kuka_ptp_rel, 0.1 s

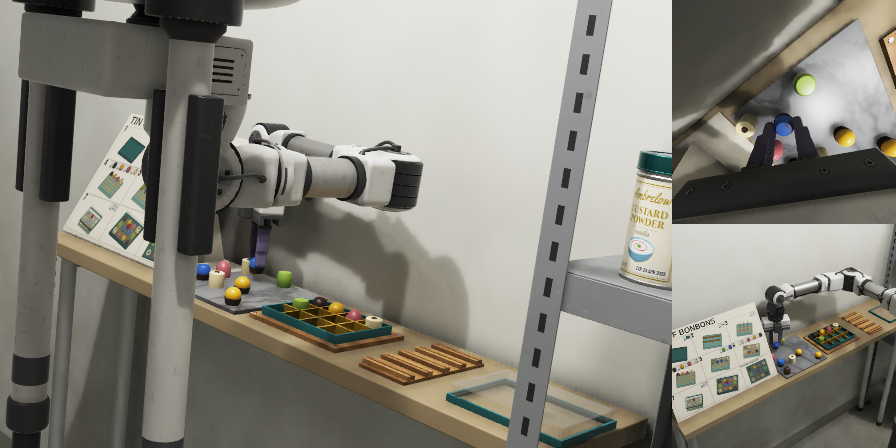R joints 10 88 -88 96 -91 92 -71, 660 331 53, 0 0 -100, -39 -92 0, 26. Torso joints 635. Camera -502 -987 440, 71 69 -17, 71 -70 12

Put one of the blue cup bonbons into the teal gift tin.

PTP_REL {A1 2.28, A2 0.67, A3 0.81, A4 2.52, A5 0.93, A6 0.63, A7 1.64}
GRIP(21.9)
